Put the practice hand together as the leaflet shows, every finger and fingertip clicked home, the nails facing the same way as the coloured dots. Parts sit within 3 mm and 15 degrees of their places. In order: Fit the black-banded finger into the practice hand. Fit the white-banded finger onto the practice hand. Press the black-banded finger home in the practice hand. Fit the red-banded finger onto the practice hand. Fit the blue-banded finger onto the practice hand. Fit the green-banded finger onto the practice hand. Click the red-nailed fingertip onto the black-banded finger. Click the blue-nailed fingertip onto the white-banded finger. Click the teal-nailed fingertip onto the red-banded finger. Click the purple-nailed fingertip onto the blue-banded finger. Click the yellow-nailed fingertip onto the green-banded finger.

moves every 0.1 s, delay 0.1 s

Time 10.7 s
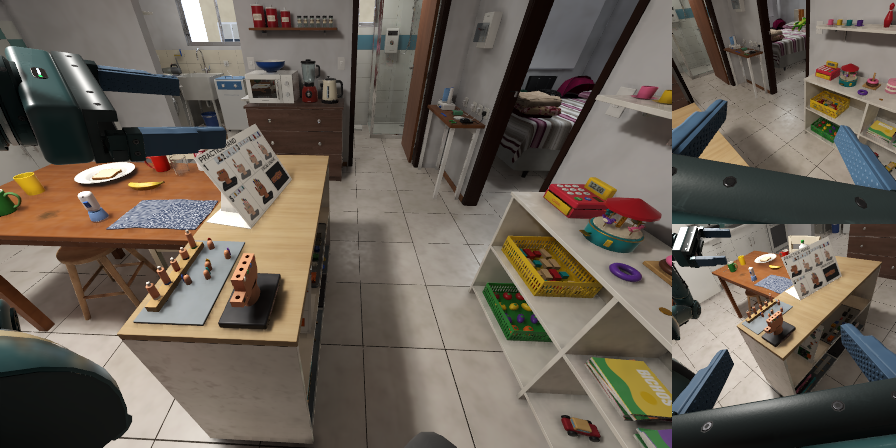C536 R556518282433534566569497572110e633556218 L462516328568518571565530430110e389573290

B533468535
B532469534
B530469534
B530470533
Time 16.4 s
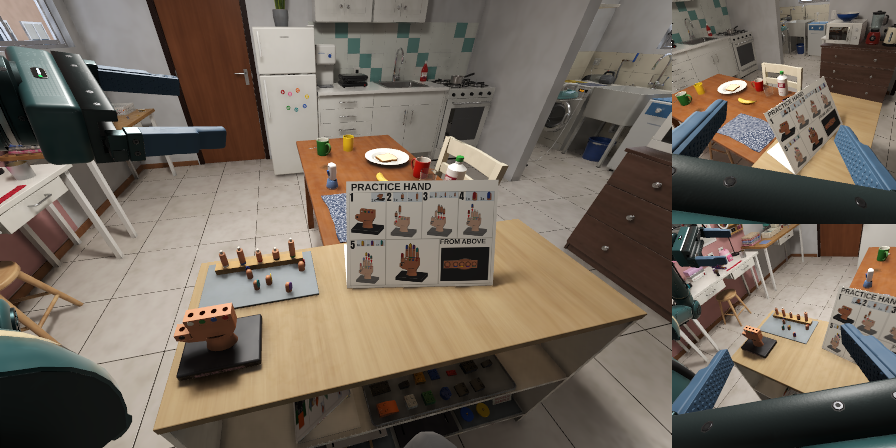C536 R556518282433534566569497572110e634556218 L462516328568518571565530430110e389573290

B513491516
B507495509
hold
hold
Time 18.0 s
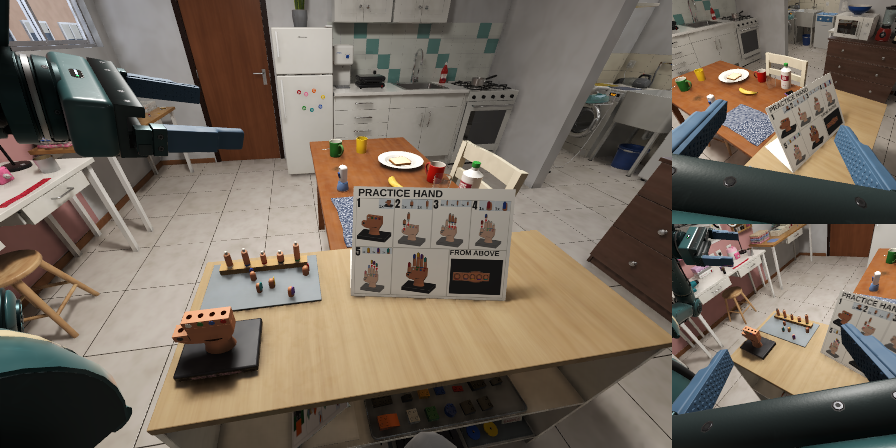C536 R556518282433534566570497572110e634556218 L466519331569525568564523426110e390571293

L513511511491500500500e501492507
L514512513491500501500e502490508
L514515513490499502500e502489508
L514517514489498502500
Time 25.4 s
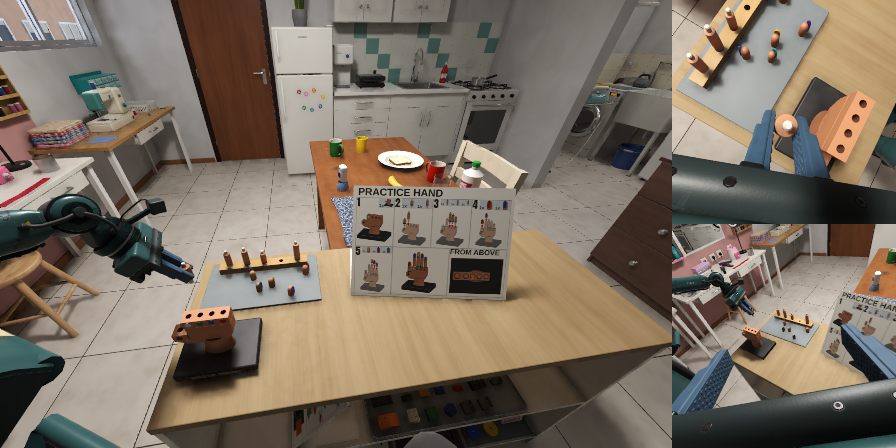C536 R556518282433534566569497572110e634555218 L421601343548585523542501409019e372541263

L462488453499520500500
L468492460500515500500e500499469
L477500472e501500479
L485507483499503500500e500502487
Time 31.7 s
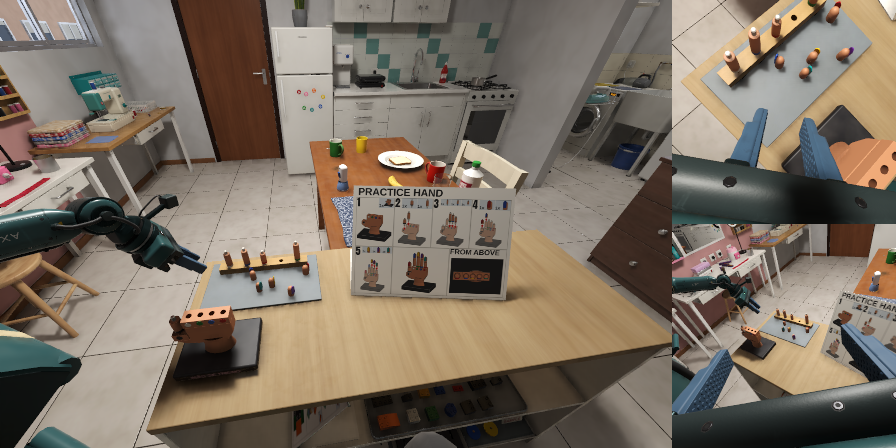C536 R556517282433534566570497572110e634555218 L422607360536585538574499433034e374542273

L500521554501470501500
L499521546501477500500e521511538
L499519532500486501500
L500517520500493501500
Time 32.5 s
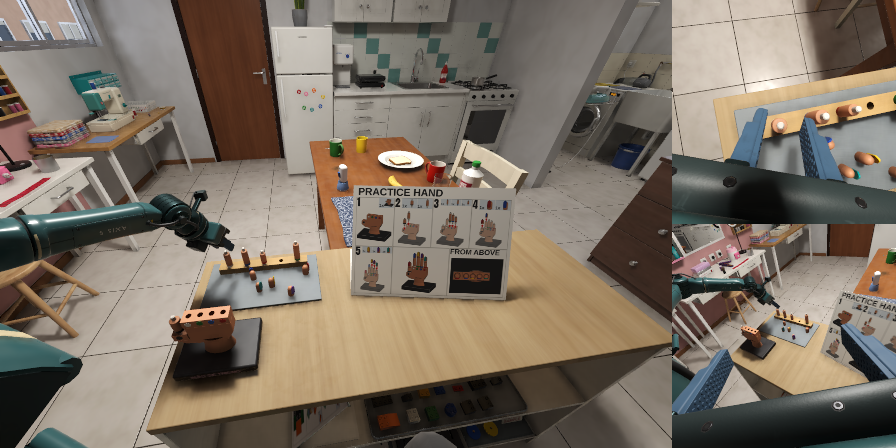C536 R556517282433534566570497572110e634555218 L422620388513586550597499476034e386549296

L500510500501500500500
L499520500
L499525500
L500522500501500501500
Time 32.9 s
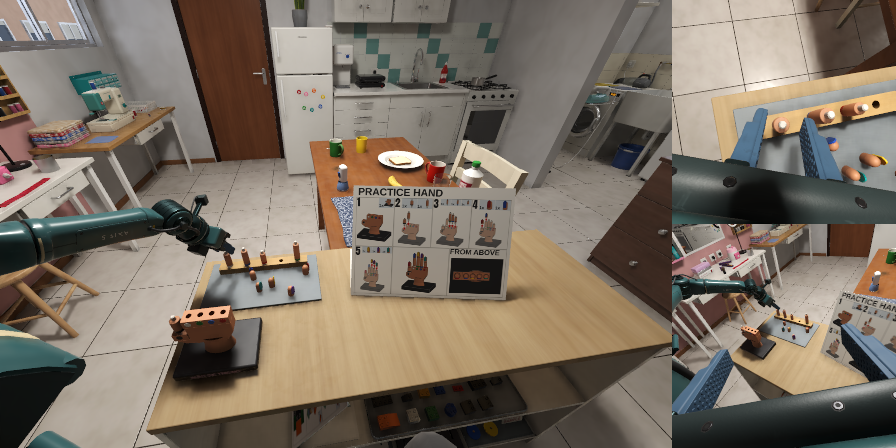C536 R556517282433534566569497572110e634555218 L421625388513585550597499477034e387551297

L500518500
L500513500500499500466
hold
L500502500500500500500
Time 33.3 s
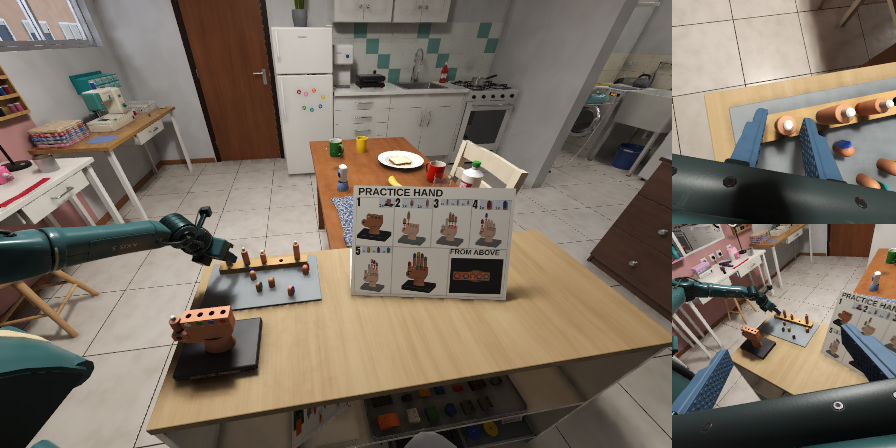C536 R556517282433534566569497572110e634555218 L421631389512585551597500477031e388553298

hold
hold
hold
L500497500
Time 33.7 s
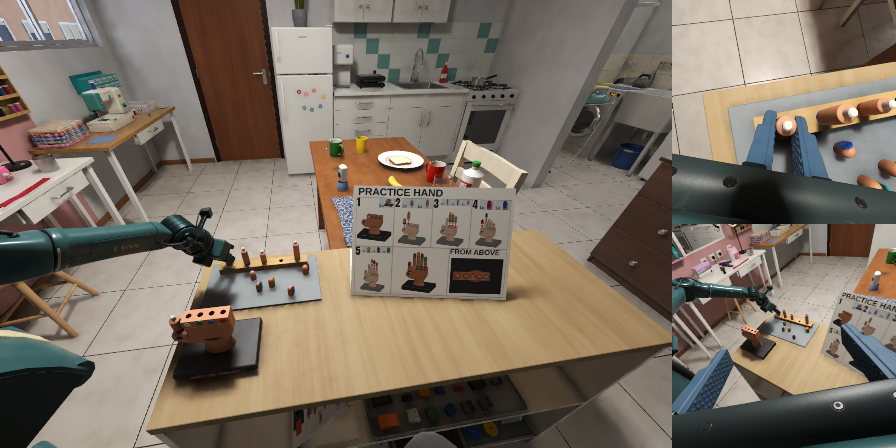C536 R556517282433534566569497572110e634555218 L421632389512585551597500477017e388553298

L500484500
L501468497500502500500
L503457482500511500500
L505456464500521500500
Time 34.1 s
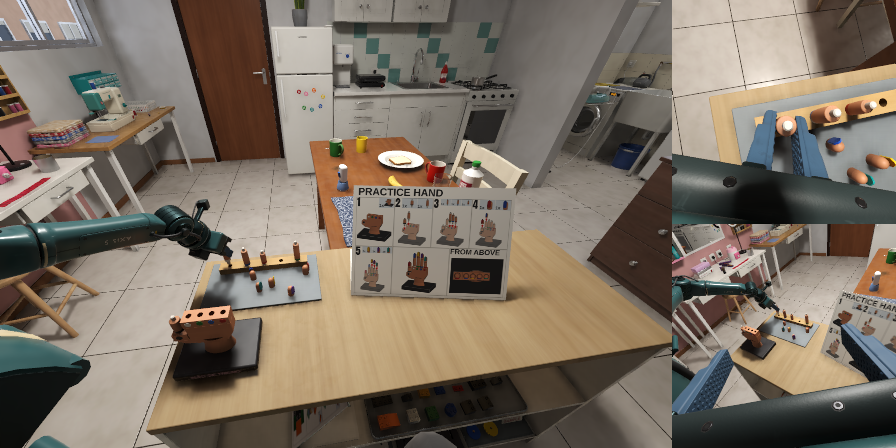C536 R556517282433534566569497572110e634555218 L422623387513585551597500475017e387551296

L507461450500531499500
L508469442499538499500
L509474438499542499500
L509477436499542499500
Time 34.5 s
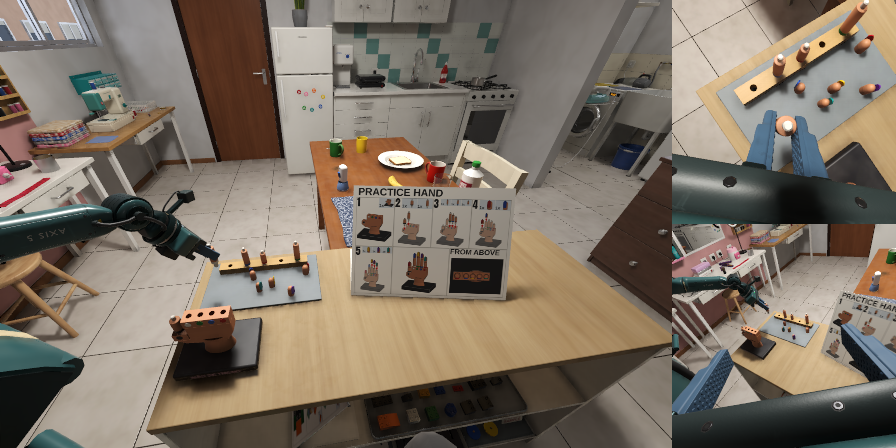C536 R556517282433534566569497572110e634555218 L424608366534585540576501435017e377544280

L508479435500541499500e489493464
L507480435500538499500e492494465
L506485441499530499500e494496468
L505490450499521500500e496496471
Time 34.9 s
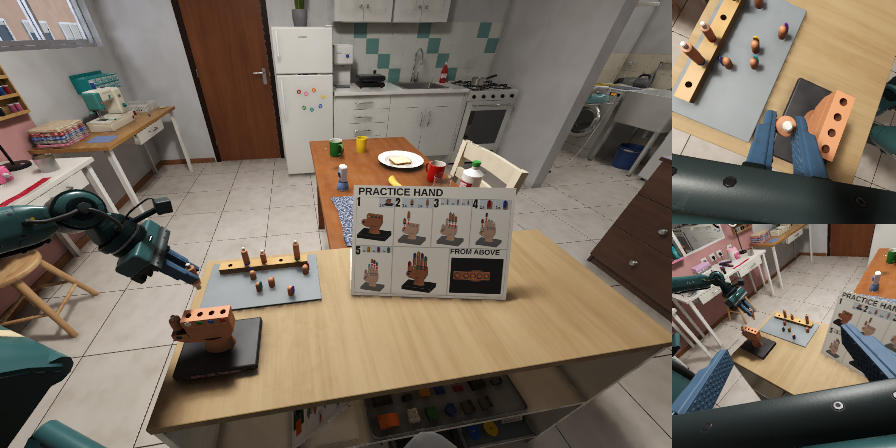C536 R556517282433534566569497572110e634555218 L428599340550585517530502405017e372540264

L503499464499512500500
L502505478
L501506490
hold
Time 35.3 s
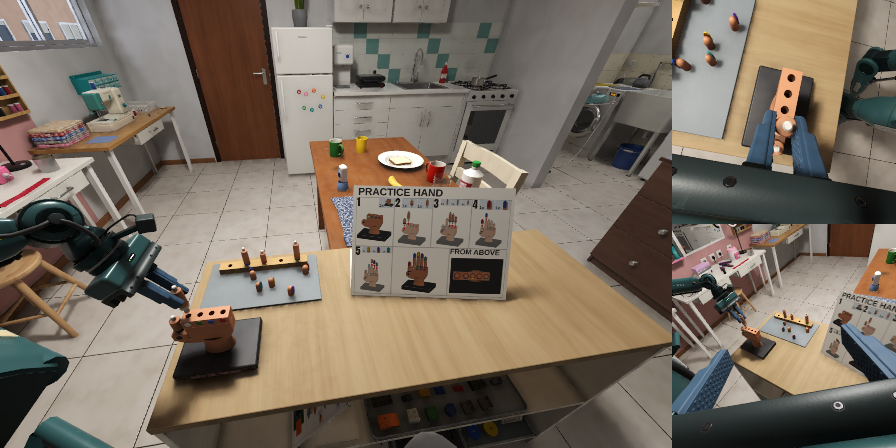C536 R556517282433534566569497572110e634555218 L429599327552585509516501401017e371538255

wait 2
L499501500
L499502499
L499503499
L500504500
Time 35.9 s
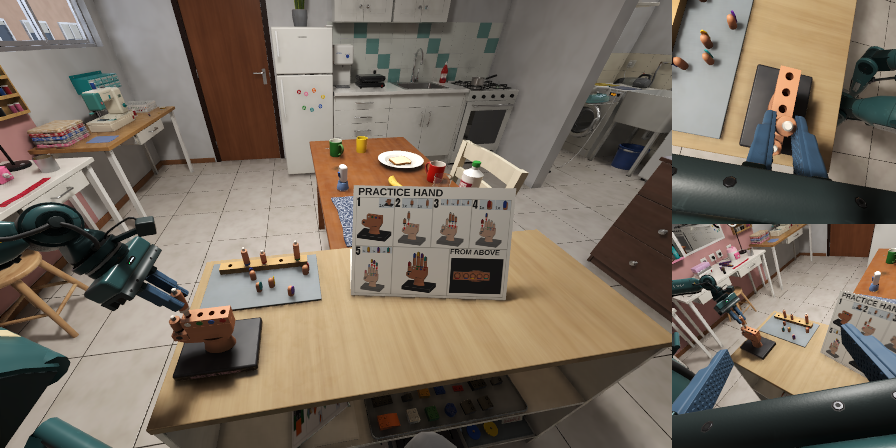C536 R556517282433534566569497572110e634555218 L429600326552585509516501401017e371538254

L500506500
L500506500
L500506500
L500506500
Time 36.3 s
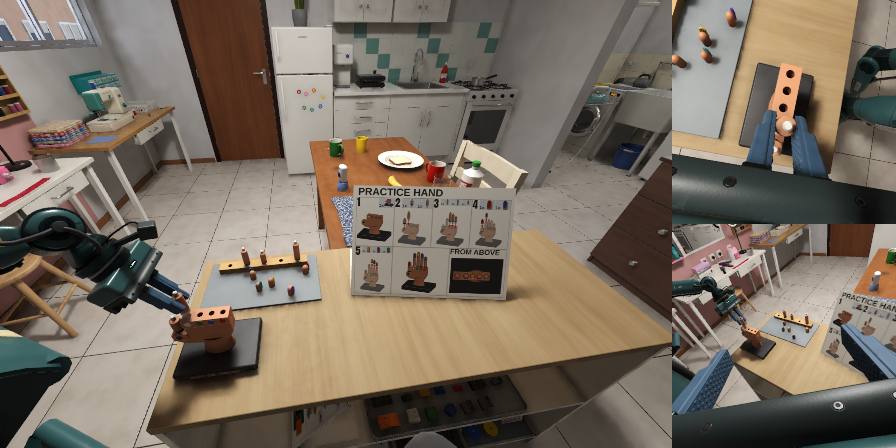C536 R556517282433534566570497572110e634555218 L429602326552585509516501401017e371538255

L500506500
L500506500
L500506499
L500506499
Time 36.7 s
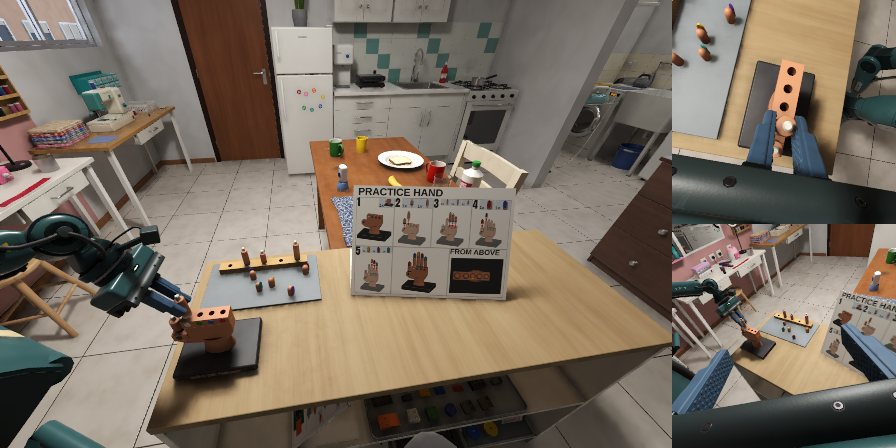C536 R556517282433534566569497572110e634555218 L429605326552585509516501401017e371538256

L499507499
L499509499
L500511499
L499500500
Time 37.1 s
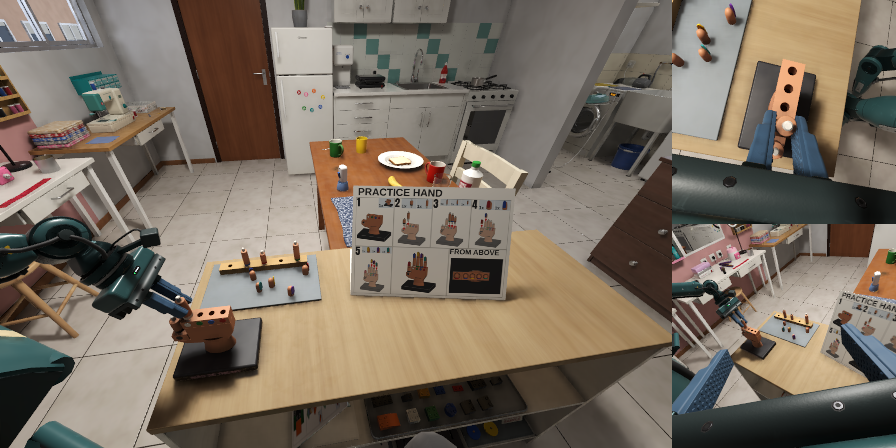C536 R556517282433534566570497572110e634555218 L428605327552585510516502401017e371538256

hold
hold
L499500500500500500500
hold
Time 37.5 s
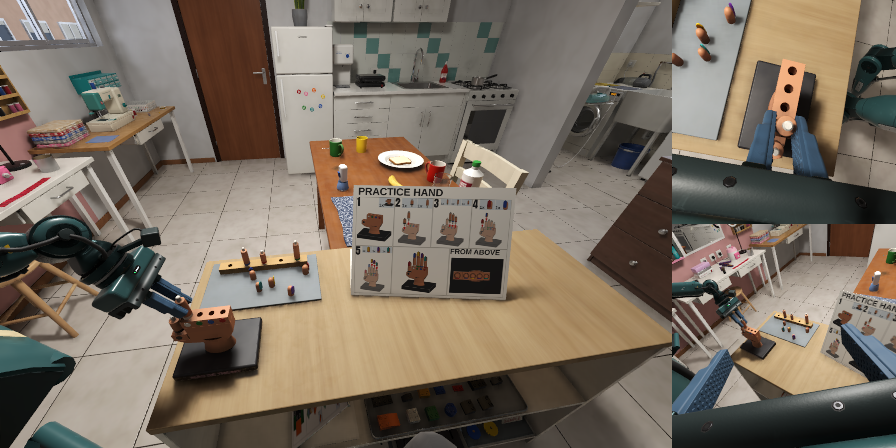C536 R556517282433534566569497572110e634555218 L429605327552585510516501401017e371538256

hold
L499499499
L499498499
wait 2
L500500500
hold
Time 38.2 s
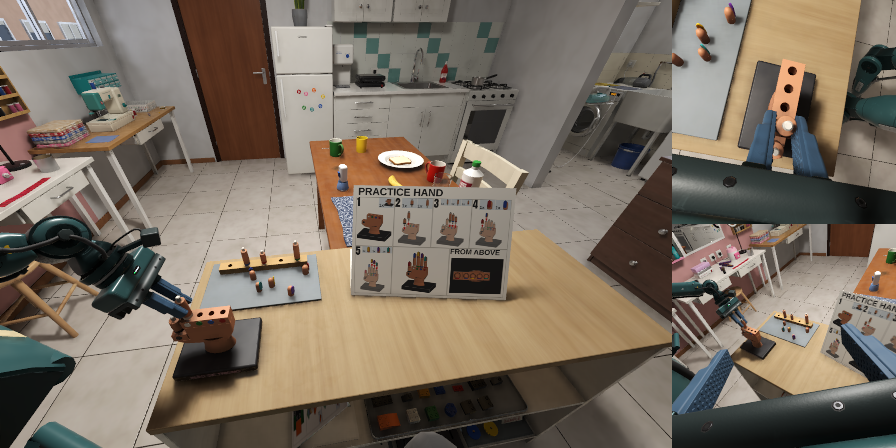C536 R556517282433534566569497572110e634555218 L429605326552585510516501401017e371538255

hold
hold
L500500499500500500514
hold
hold
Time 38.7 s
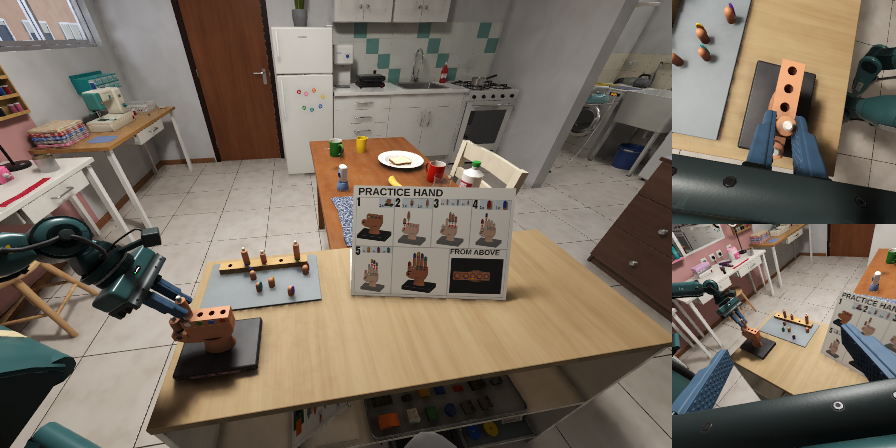C536 R556517282433534566569497572110e634555218 L429605327552585510516501401018e371538256

hold
L499500500
L492501499
L483503498
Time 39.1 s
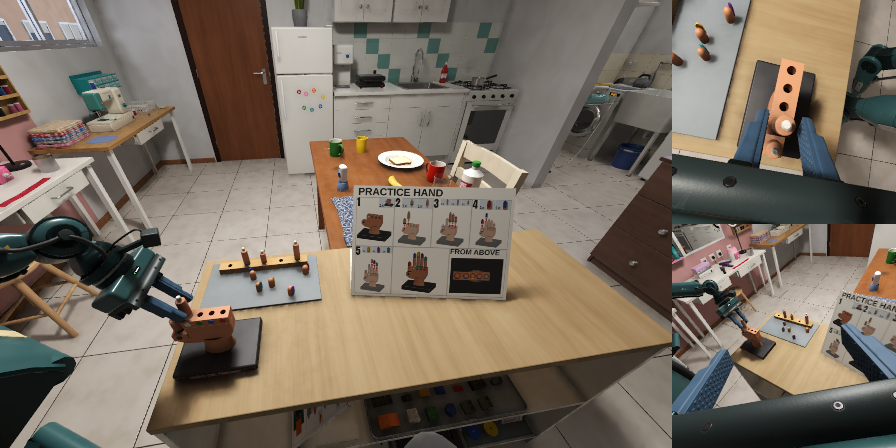C536 R556517282433534566569497572110e634555218 L429605326552585510516501401031e371538255

L480511497499500500500
L484521497
L492526498
L497525500500500501500
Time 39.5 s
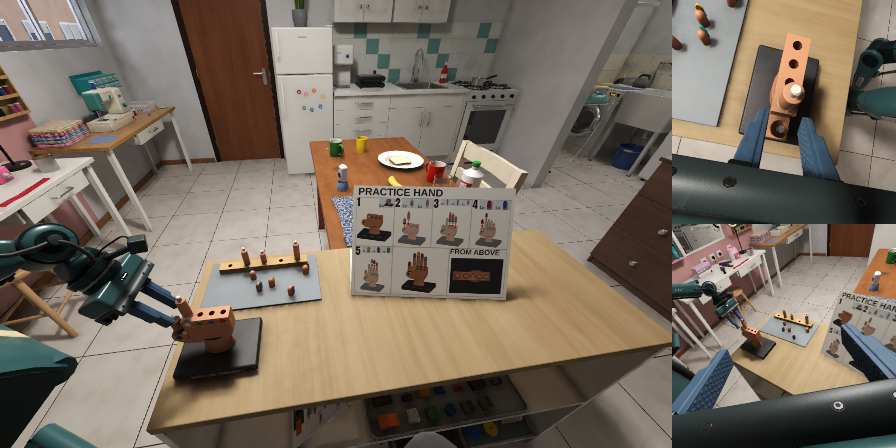C536 R556517282433534566569497572110e634555218 L422610325552585509516500401031e371538254

L499519500
L500514500
L499508499
L500503500
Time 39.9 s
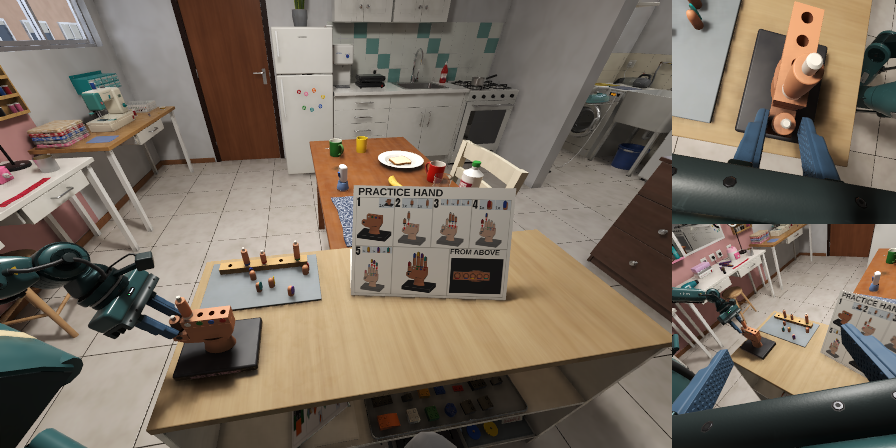C536 R556517282433534566569497572110e634555218 L421618325551585509516500401031e371538257

hold
L500500500500500500469
hold
hold
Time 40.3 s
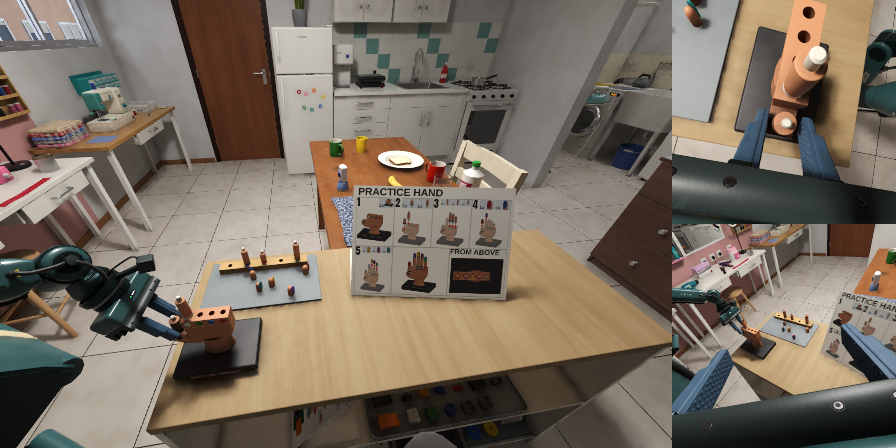C536 R556517282433534566569497572110e634555218 L421619325551585509516501401028e371538258

hold
hold
L500497500
L500493500
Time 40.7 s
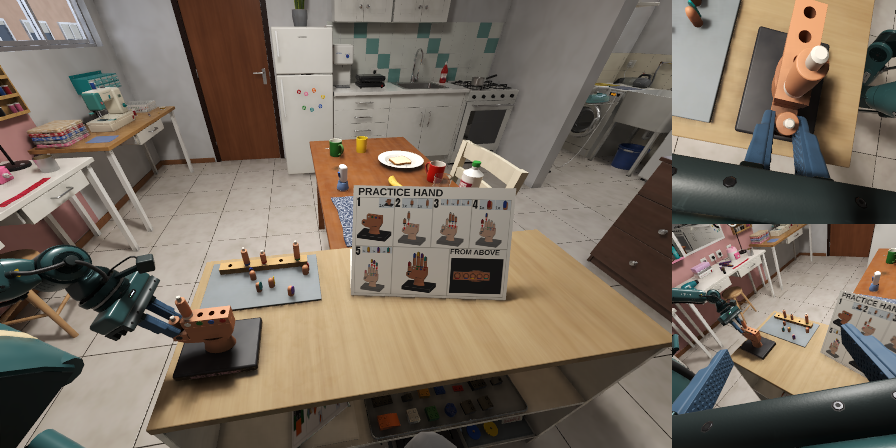C536 R556517282433534566569497572110e634555218 L421619325551585509516501401019e371538258

L500488500
L500486500
L500490500
L501495500
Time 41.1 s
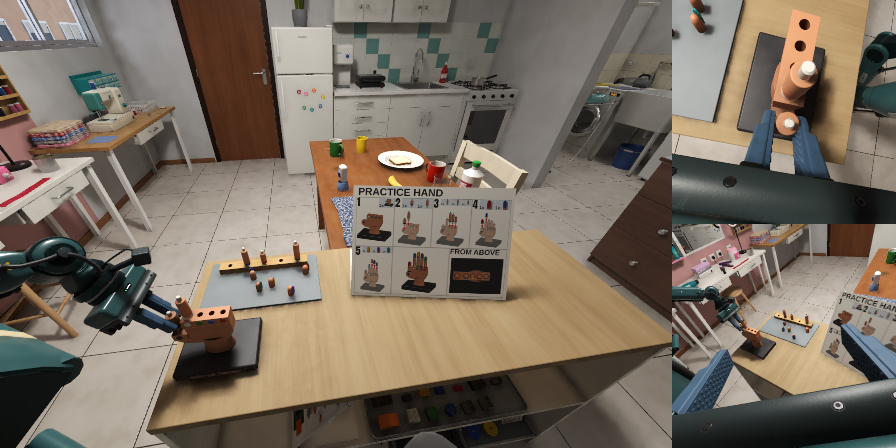C536 R556517282433534566569497572110e634555218 L421614325551585509516501401019e371538256

hold
L500500500
hold
L500501501
L500502501
L500504501
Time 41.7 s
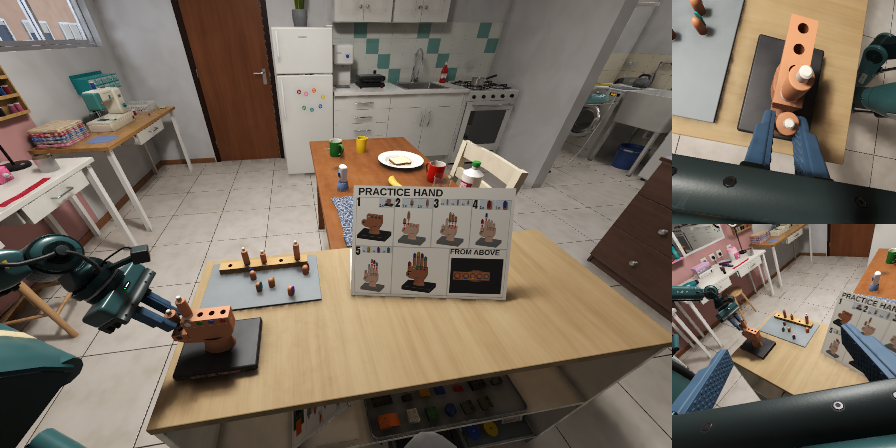C536 R556517282433534566569497572110e634555218 L421614325551585509516501401019e371537256

L500505500
L500506500
L500506500
L500506500
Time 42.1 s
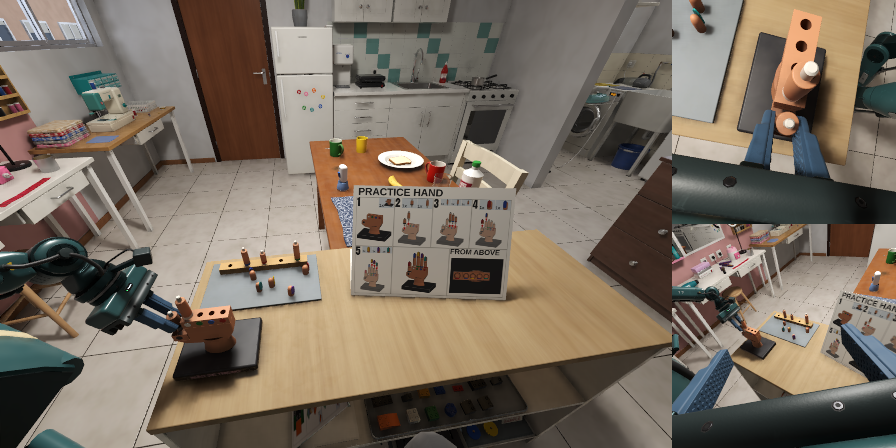C536 R556517282433534566569497572110e634555218 L421616326551585509516501401019e371538257

L500505500
L500505500
L500506500
L500506500
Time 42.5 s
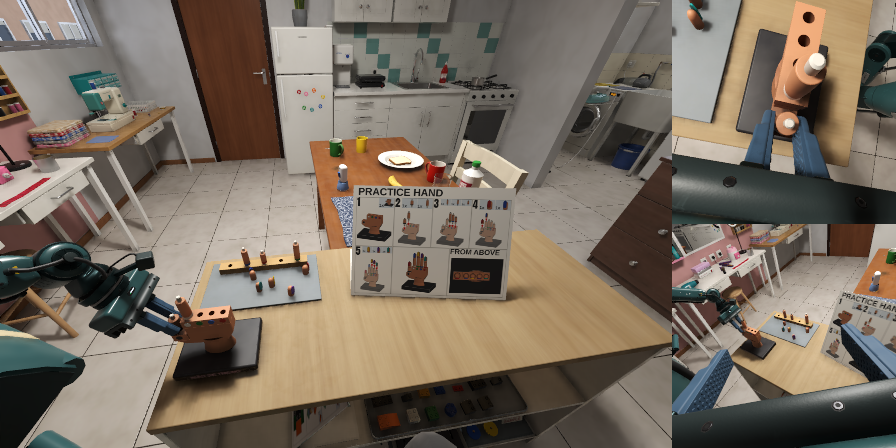C536 R556517282433534566569497572110e634555218 L421618326551585509516501401019e371538258

L500506500
L500507500e500505502
L500509500
L500500501500500500500
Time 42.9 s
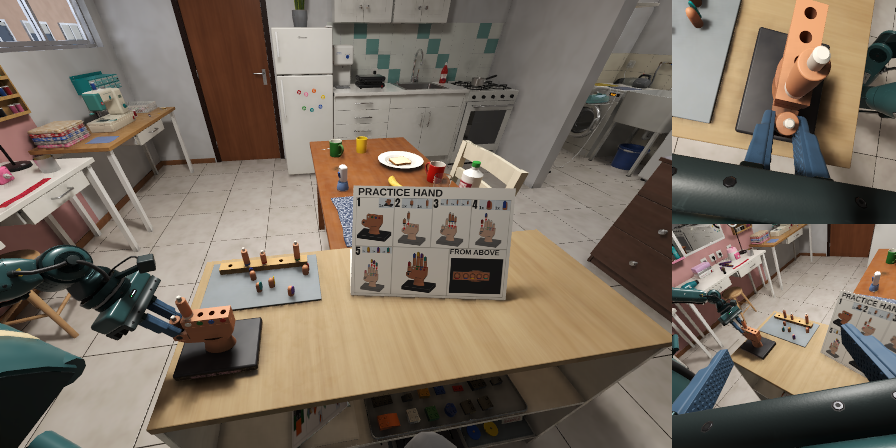C536 R556517282433534566569497572110e634555219 L421619326552585509516501401019e371538258

L500500501
hold
hold
hold
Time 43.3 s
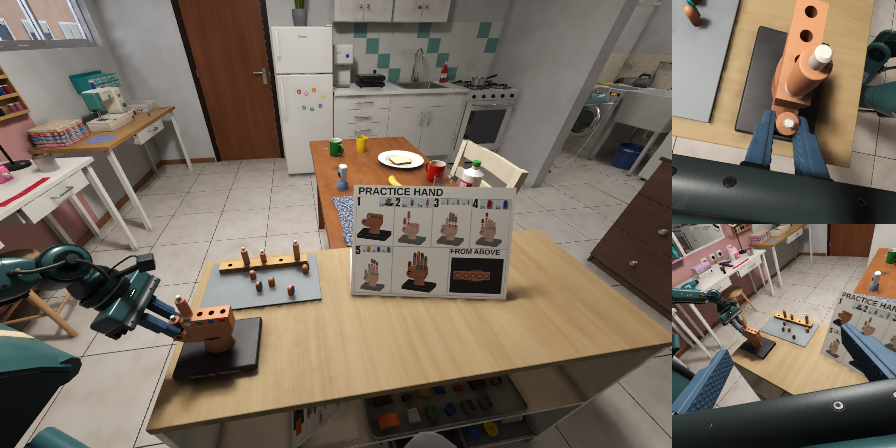C536 R556517282433534566569497572110e634555218 L421619326552585508516500401019e371539258

hold
L500499500
L500498500
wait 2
L500500500500500500500
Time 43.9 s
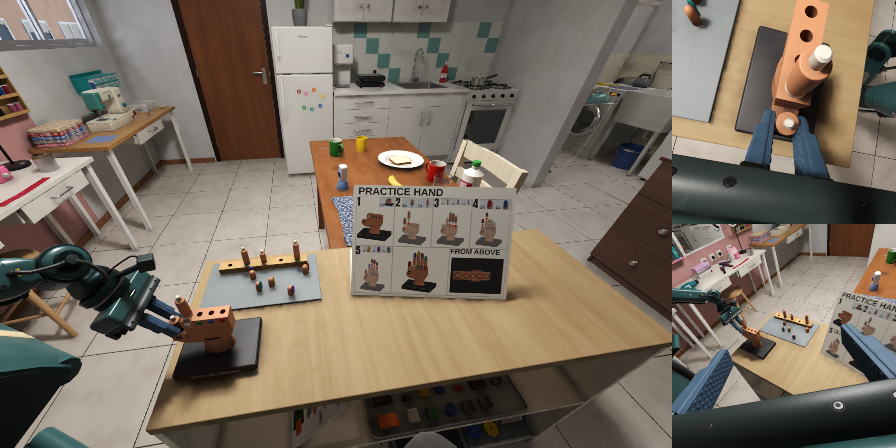C536 R556517282433534566569497572110e634555218 L421619325552585509516500401019e371539258

hold
hold
hold
L500500499501500500510
hold
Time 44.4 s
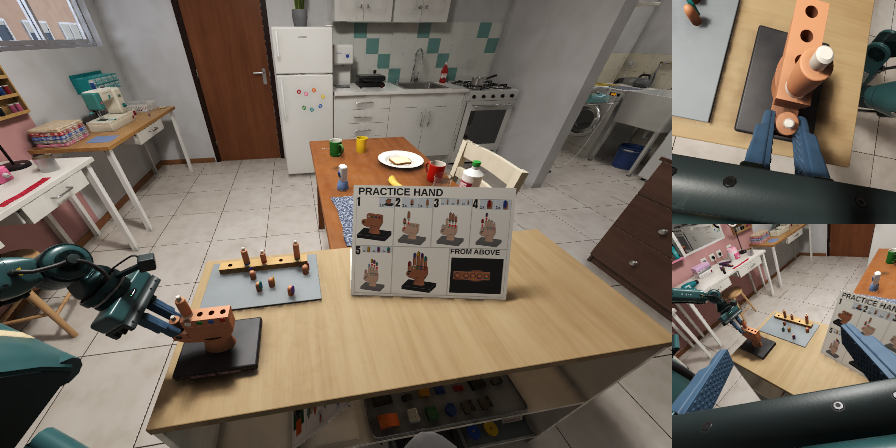C536 R556517282433534566569497572110e634555218 L421619326551585508516500401019e371539258

hold
L500500500
L500499501
L500487500
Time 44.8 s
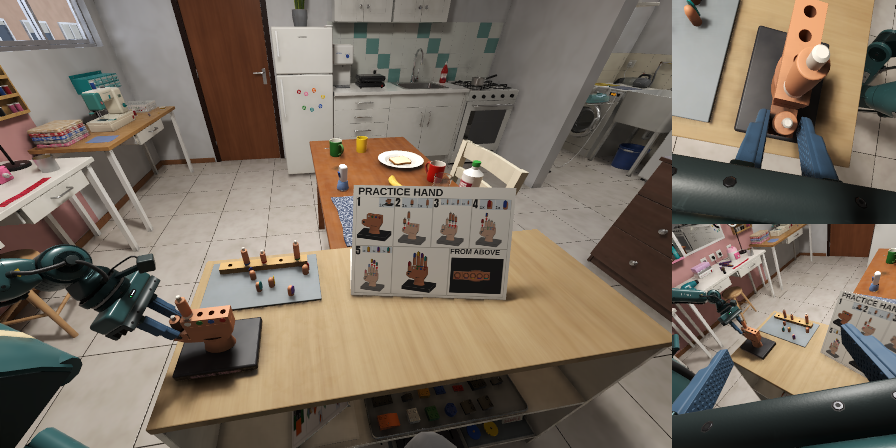C536 R556517282433534566569497572110e634555218 L421619325551585509516500401029e371538258

L500470500
L500453503500495500500
L502443507500488500500
L506442517500482500500e500499489
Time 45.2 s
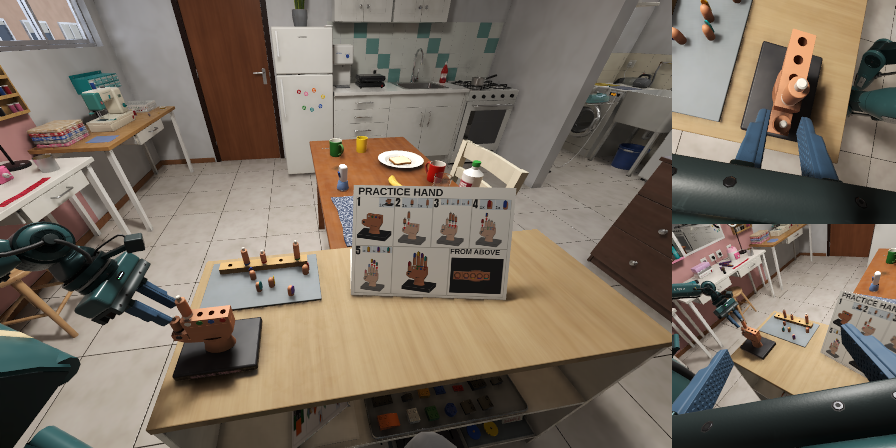C536 R556517282433534566569497572110e634555218 L421605326551585511521500402029e371537253

L510445527500479500504
L516461541500476500500
L521480551500474500500
L524499558500472499500
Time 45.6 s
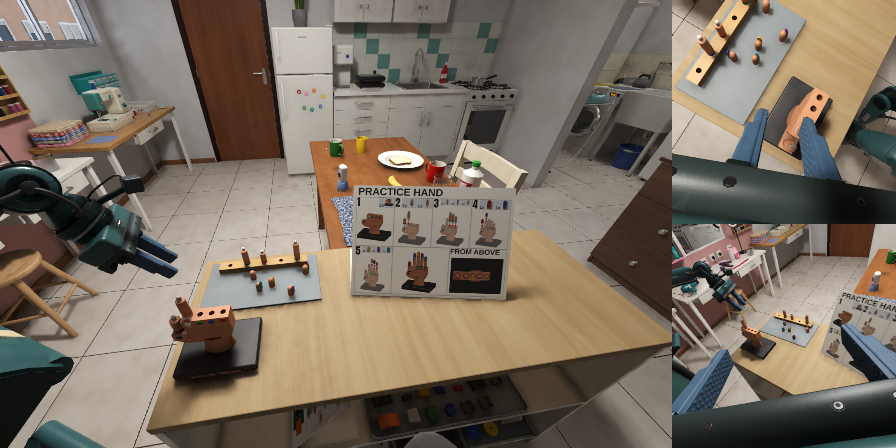C536 R556517282433534566569497572110e634555218 L426585339544586526550501414033e371537254

L523512559501471499500
L522522557501471500500
L522527555501471500500
L521531554500471500500
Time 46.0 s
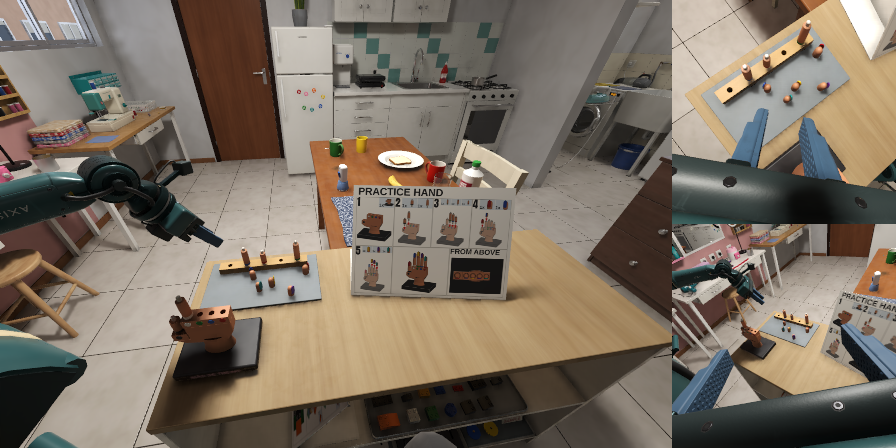C536 R556517282433534566570497572110e634555218 L435591363531585542580500440033e375541275

L520533552500472501500
L518537547501475501500
L516542543501477501500e534521541
L512543533501481501500e531517533
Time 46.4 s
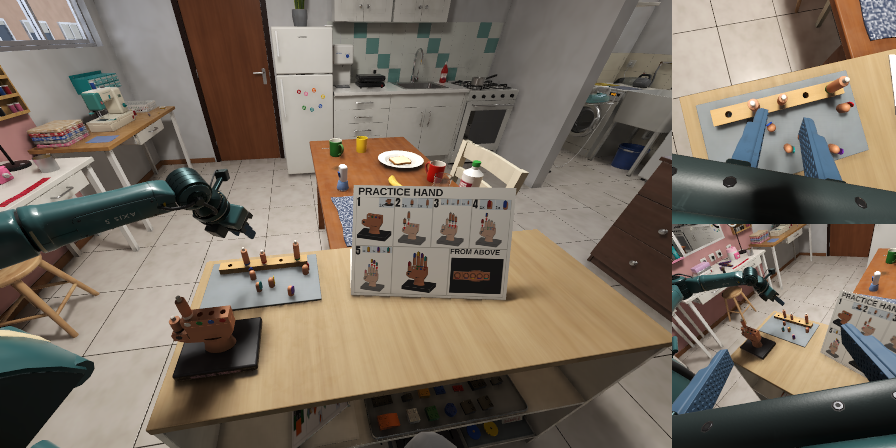C536 R556517282433534566570497572110e634555218 L443604383514585550597499475033e386550296

L508541523501486501500
L504534512501492501500
L501527505500496500500
L499516502
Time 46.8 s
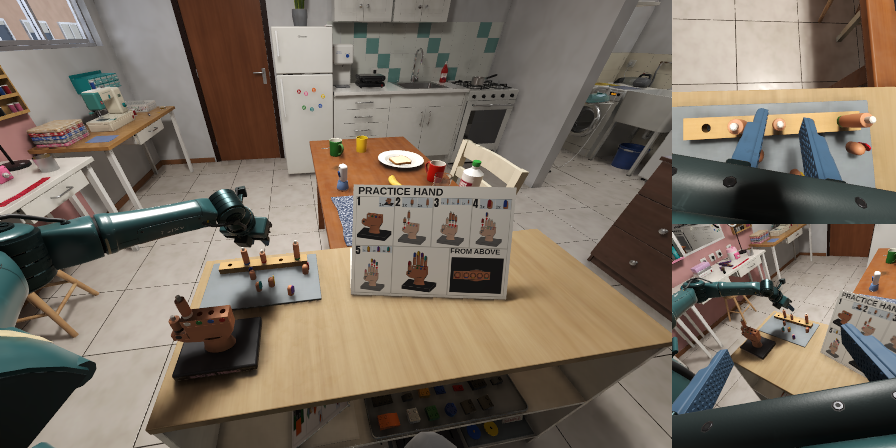C536 R556517282433534566570497572110e634554218 L446619392505585552600499492033e397556307

hold
L500502500
hold
hold
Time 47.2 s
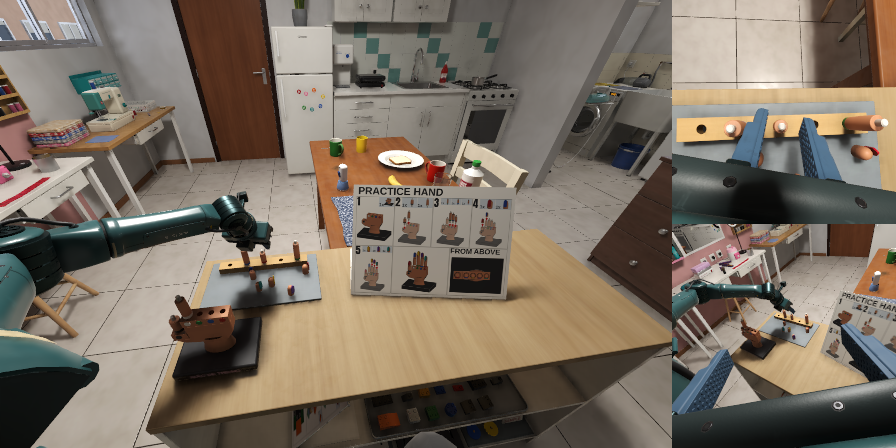C536 R556517282433534566569497572110e634554218 L446622392504585552600499493033e398558307

hold
L500510500
L500519500500499500500
L500524499
L500522500
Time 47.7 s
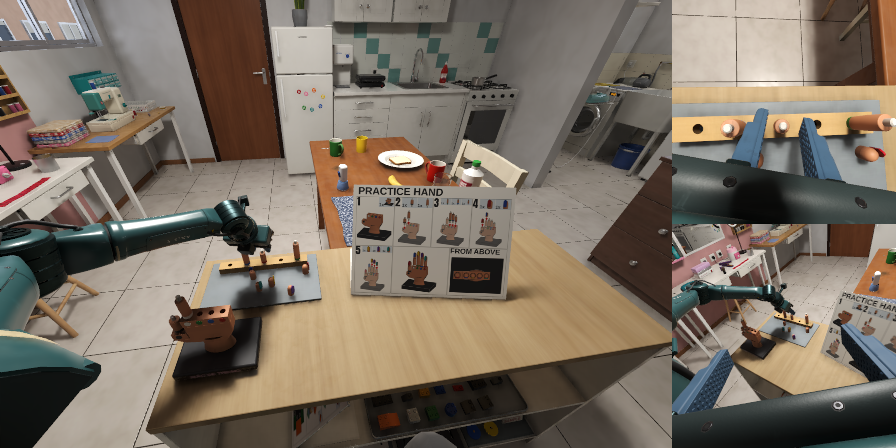C536 R556517282433534566569497572110e634554218 L446626392504585552600499493033e399560308

L500518500
L500513499500500500467
L500507500
hold
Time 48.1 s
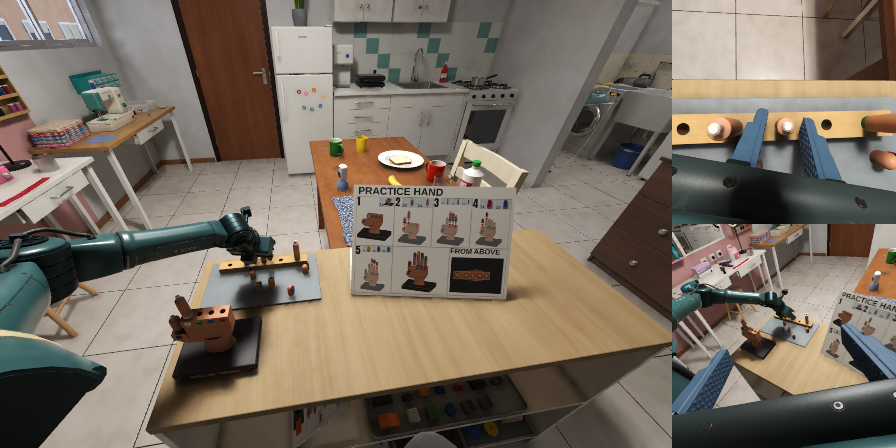C536 R556517282433534566569497572110e634554218 L446634392504585552600499494031e401563308

hold
hold
hold
L500497500
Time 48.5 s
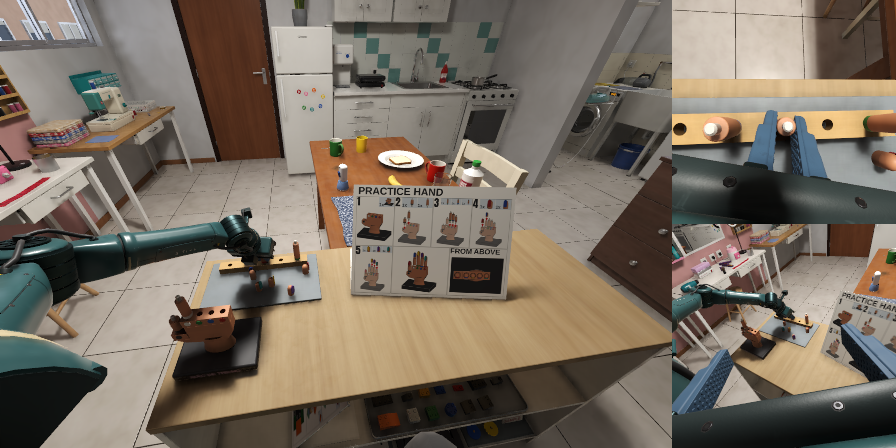C536 R556517282433534566569497572110e634554218 L446634392504585552600499494016e401563308

L500485500
L500471498500502500500
L500460486500510500500
L500458471500519500500
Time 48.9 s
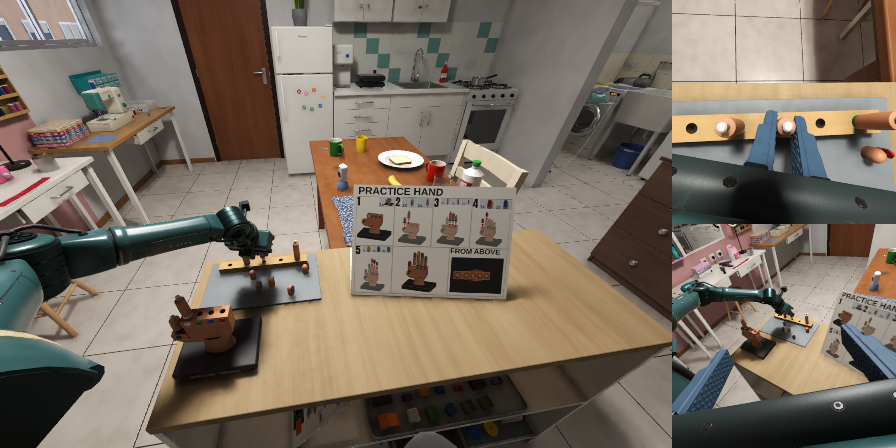C536 R556517282433534566569497572110e634554218 L446626392505585552600499491016e399561307

L500463458500528500500
L500471451500535499500
L501477449500538499500
L500480448500539499500
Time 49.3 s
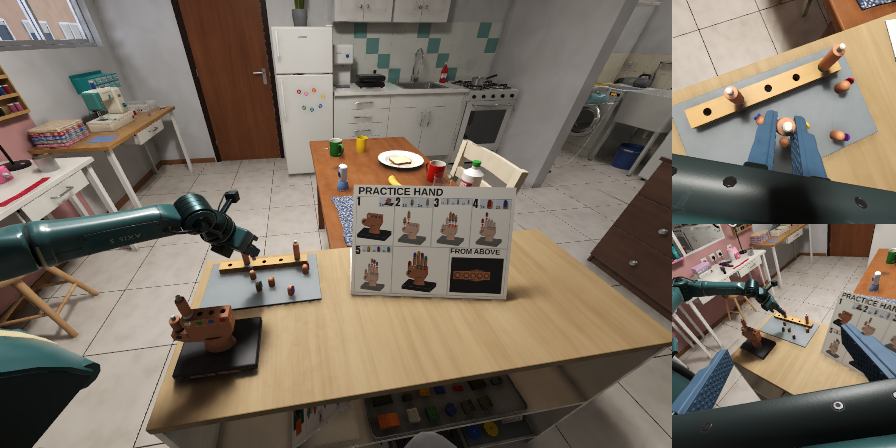C536 R556517282433534566569497572110e634554218 L446612374526585546587500451016e386552295

L500483447499539500500
L499483446499539500500
L499484443499538499500
L498484443499535499500
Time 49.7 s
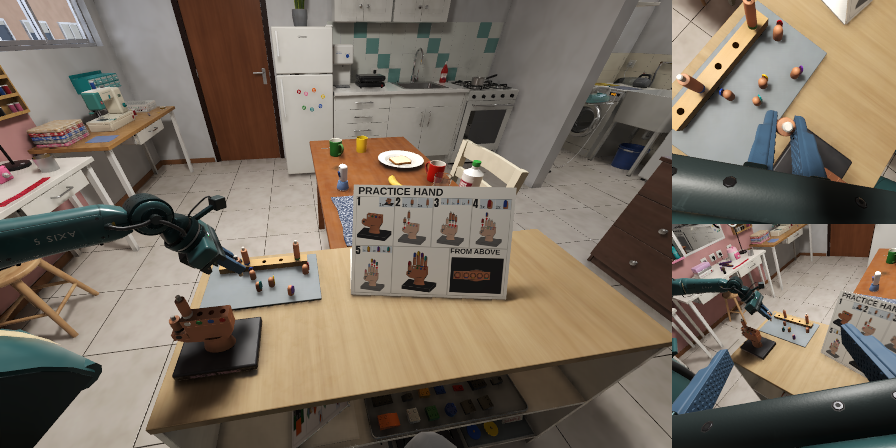C536 R556517282433534566569497572110e634554218 L446604352545585527550501413016e377544281

L498488448500528499500
L498492456500519500500
L498500469499510500500
L499506482
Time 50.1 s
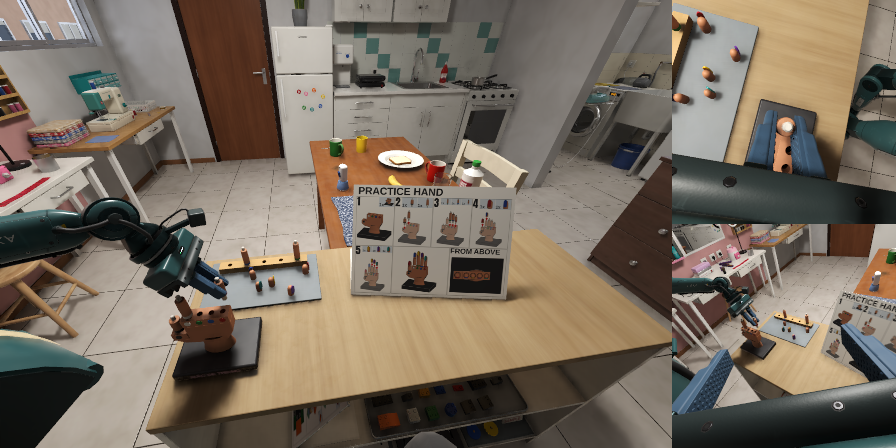C536 R556517282433534566569497572110e634554218 L445600332551585510517502401016e373538269

L499506492
hold
L500500500
hold
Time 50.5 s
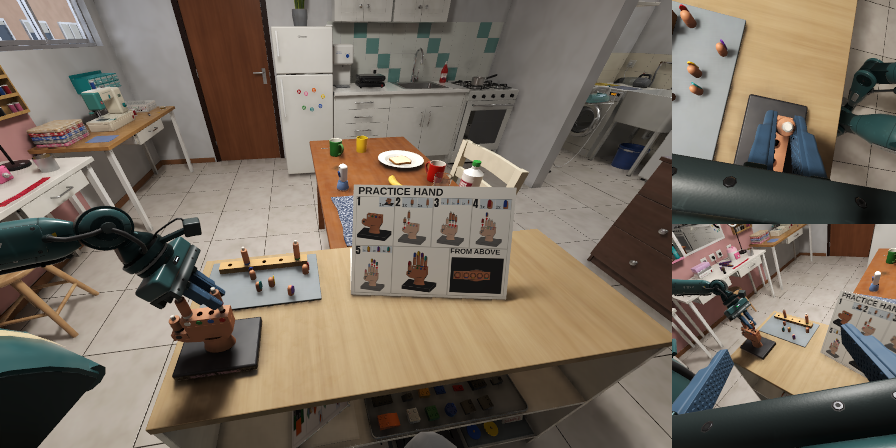C536 R556517282433534566569497572110e634554218 L445602329552585509515501401016e373537267

hold
hold
L500501500
L500502500
L501504500
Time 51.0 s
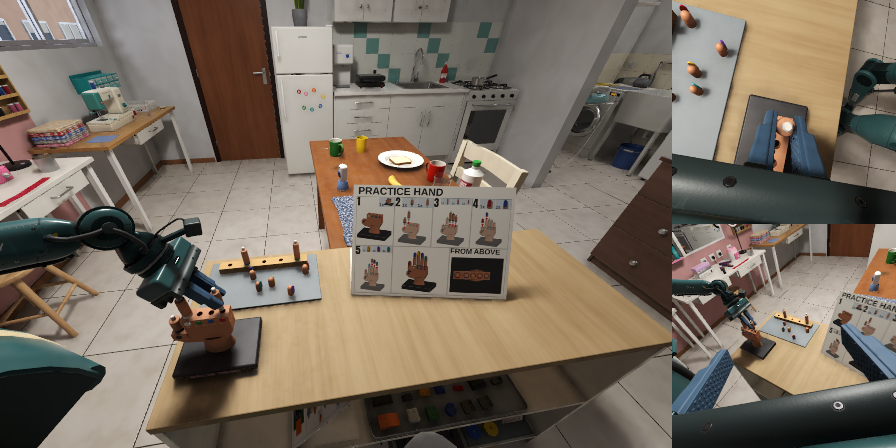C536 R556517282433534566569497572110e634554218 L445602329552585509516501401016e373537267

L501505500
L500506500
L499506500
L500506500
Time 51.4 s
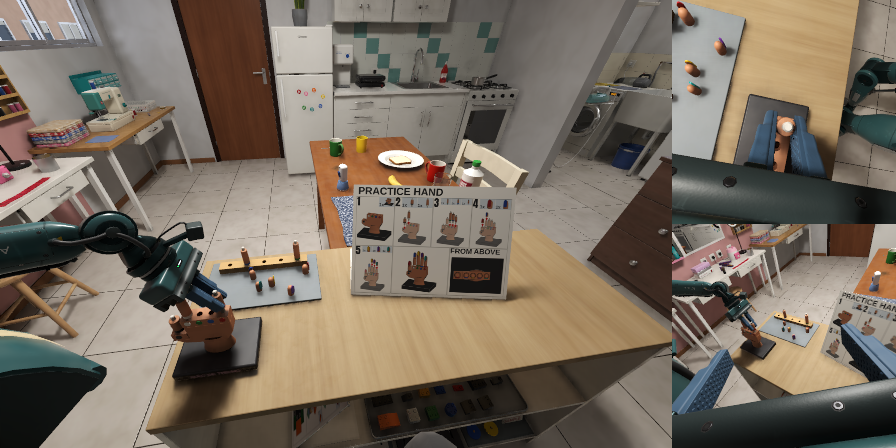C536 R556517282433534566569497572110e634554218 L445604329552585509516501401016e373537267

L500506500
L500506500
L500506499
L500506500
